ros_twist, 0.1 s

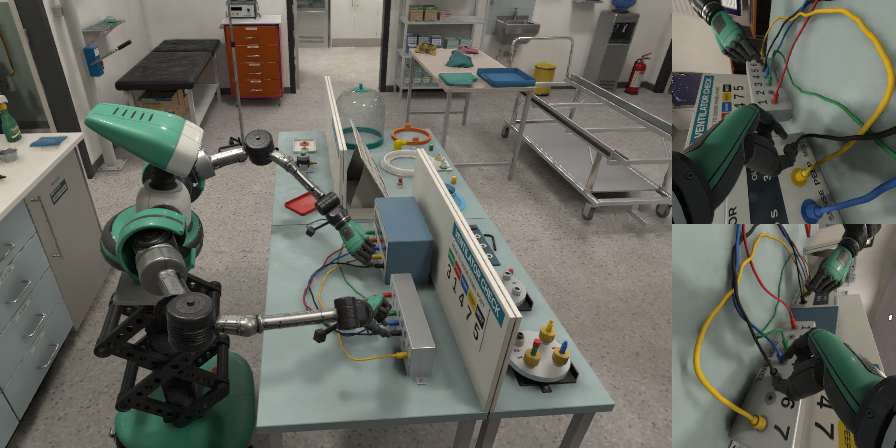R 612 -396 73, 64 -6 -76, 11 99 1, 13, tips 15 28 124, 16 67 126, 7 44 67, -10 41 59, -22 40 54. L 646 -101 73, 67 -2 -74, 3 100 0, 13, tips 14 -28 124, 15 -68 125, 7 -45 67, -10 -41 59, -22 -41 53. Base. Camera 317 -1242 953, 16 83 -53, 98 -19 1

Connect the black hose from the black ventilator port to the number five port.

right_twist: {linear: {x: -0.121, y: -0.025, z: 0.153}, angular: {x: 0.00, y: 0.00, z: 0.00}}
right_gripper: {position: 0.013}
right_thumb: {thumb_x: 0.000, thumb_y: 0.000, thumb_z: 0.000}
right_index: {index_x: 0.000, index_y: 0.000, index_z: 0.000}
right_middle: {middle_x: -0.006, middle_y: 0.005, middle_z: 0.019}
right_ring: {ring_x: 0.000, ring_y: -0.006, ring_z: 0.024}
right_little: {little_x: 0.001, little_y: -0.003, little_z: 0.015}
left_twist: {linear: {x: -0.107, y: 0.052, z: 0.157}, angular: {x: 0.00, y: 0.00, z: 0.00}}
left_gripper: {position: 0.012}
left_thumb: {thumb_x: 0.000, thumb_y: 0.000, thumb_z: 0.000}
left_index: {index_x: 0.000, index_y: 0.000, index_z: 0.000}
left_middle: {middle_x: 0.000, middle_y: 0.000, middle_z: 0.000}
left_ring: {ring_x: 0.000, ring_y: 0.000, ring_z: 0.023}
left_little: {little_x: 0.001, little_y: -0.005, little_z: 0.009}
cmd_vel: {linear: {x: 0.000, y: 0.000}, angular: {z: 0.00}}
